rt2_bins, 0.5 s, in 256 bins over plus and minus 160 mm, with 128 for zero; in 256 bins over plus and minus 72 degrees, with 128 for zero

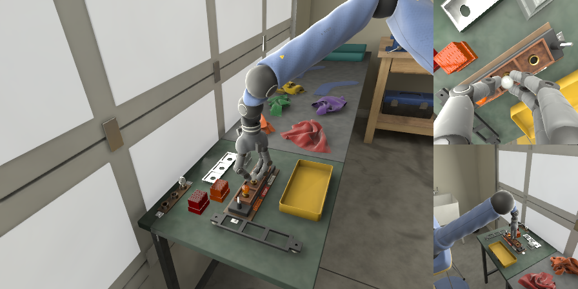R 747 -153 875, 0 -1 -100, -52 -85 1, 12, tips 0 -18 176, 15 17 177, -15 16 177. Base. Camera 373 521 1465, 52 -68 -51, -82 -57 -9

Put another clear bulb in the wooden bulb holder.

0 135 134 159 129 128 146 255 128 128 128 128 128 128 128 128 128 128 128 128
